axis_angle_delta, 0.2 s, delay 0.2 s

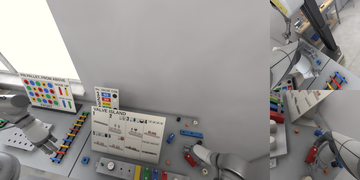R 384 -271 38, 0 1 -100, 70 71 1, 73, tips 11 6 134, 25 95 135, 7 95 135, -11 44 71. L 257 463 202, 0 0 -100, 36 93 0, 45, tips 14 -20 134, 26 -81 136, 6 -81 135, -11 -44 71. Base. Head 11 43. Camera 135 16 767, 72 13 -69, 18 -98 0

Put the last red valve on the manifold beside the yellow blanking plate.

right position: 0.0 0.0 -0.6; rotation: -0.38 -0.92 -0.06 0.1; gripper: 7.2; thumb: 0.0 0.2 0.0; index: 0.0 -0.2 0.0; middle: 0.0 -0.2 0.0; ring: 0.0 0.0 -0.1
left position: 0.0 0.0 0.0; rotation: 0.07 -0.99 0.12 0.1; thumb: 0.0 0.1 0.0; index: 0.0 0.0 0.0; middle: 0.0 -0.1 0.0; ring: 0.0 0.0 0.0
base: 0.0 0.0 0.0
